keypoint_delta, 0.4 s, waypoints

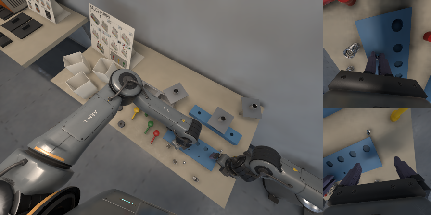R 303 704 -41, 0 100 0, 70 0 -71, 94. L 102 755 73, 0 100 0, 83 0 55, 14. Base. Head 19 69. Camera 784, 0 93 36, 100 0 0

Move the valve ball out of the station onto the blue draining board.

R500500500 L500502501509500506491500494 E500499
